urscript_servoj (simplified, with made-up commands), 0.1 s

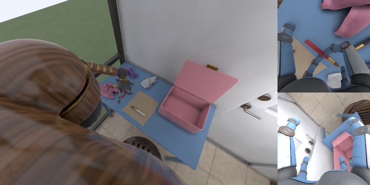R joints 78 99 -80 100 100 -98 -67, 605 -542 1289, 0 0 -100, 0 100 0, 195, tips 0 -110 179, 109 0 179, 0 109 179, -109 0 179. L joints 84 80 -127 118 61 -64 -40, 443 444 843, 0 0 -100, -10 100 0, 13, tips 0 16 162, 121 0 174, 0 -17 163, -121 0 174. Torso joints 459. Base. Head 35 58. Camera 92 40 1685, 43 30 -85, 57 -82 0
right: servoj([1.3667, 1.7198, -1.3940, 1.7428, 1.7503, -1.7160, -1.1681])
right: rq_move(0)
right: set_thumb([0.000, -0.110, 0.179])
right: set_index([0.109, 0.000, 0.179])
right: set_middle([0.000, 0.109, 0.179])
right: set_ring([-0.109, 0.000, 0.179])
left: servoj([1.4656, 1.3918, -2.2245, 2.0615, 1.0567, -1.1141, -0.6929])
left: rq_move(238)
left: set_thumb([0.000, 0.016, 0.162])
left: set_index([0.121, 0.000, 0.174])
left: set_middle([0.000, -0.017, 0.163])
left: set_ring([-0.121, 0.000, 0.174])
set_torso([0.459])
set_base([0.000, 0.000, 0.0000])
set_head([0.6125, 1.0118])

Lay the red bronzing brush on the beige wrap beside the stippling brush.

left: servoj([1.4798, 1.3634, -2.1942, 2.1317, 1.0290, -1.1911, -0.4879])
left: rq_move(255)
left: set_thumb([0.000, 0.013, 0.161])
left: set_index([0.121, 0.000, 0.175])
left: set_middle([0.000, -0.012, 0.160])
left: set_ring([-0.122, 0.000, 0.174])
set_base([0.000, 0.000, -0.0003])
set_head([0.6107, 1.0119])
